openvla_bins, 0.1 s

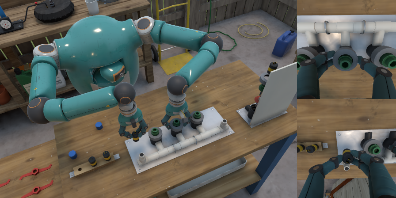R -56 140 910, 9 68 73, 92 -34 20, 16, tips 0 -16 144, 12 17 146, -12 17 146. L 119 109 983, 7 67 74, -95 28 -16, 50, tips 0 32 145, 12 -34 146, -12 -35 146. Base. Camera 1725, -9 -67 -73

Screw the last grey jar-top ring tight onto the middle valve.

128 128 128 128 128 128 2 128 128 128 128 128 128 128 128 128 128 127 128 131 159 161 70 128 128 128 128 128 128 128 128 128 128 128 128
